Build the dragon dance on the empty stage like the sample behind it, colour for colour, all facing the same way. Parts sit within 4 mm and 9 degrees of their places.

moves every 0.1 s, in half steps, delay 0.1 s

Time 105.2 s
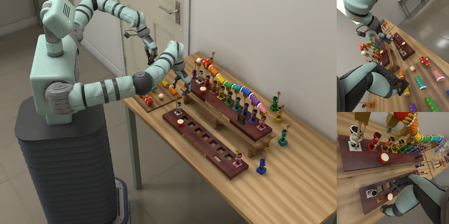C542 R511799625463593502583534455040t513513604i520565605m506566605e472745567 L475794681498600503421496561000t513469604i519456605m505458605e399744738

hold
hold
hold
hold
B500497502
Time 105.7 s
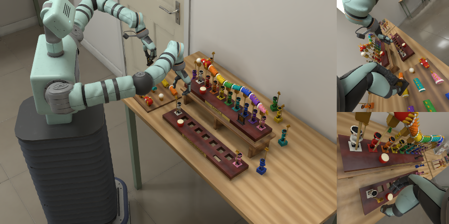C542 R511799625463593502583534455040t513513604i520565605m506566605e472745567 L474794681498600503421496561000t513469604i519456605m505458605e399744738

B500492508
L498496495500500500500 B501486514
B501479520
B501473526
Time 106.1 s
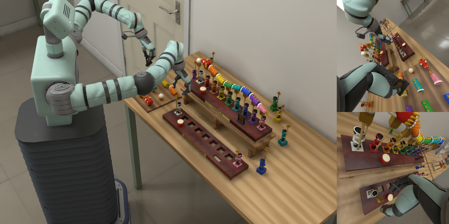C542 R511799625463593500584534459040t513513604i520565605m506566605e475745565 L472794679497600502419497558000t513469604i519456605m505458605e395744733

B502468532
B502463537
Lt500490497i499504498m500505497 B502458541
B503453545
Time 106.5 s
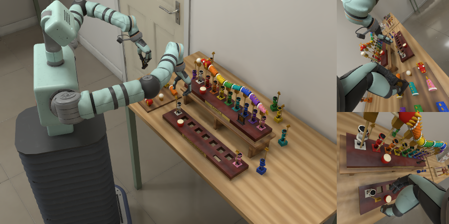C542 R511799623463593496588534468040t513513604i520565605m506566605e482746560 L466794673497600502413496549000t513469604i519456605m505458605e383744717

L500496496 B504449550
B505445555
B505441558
B505438561
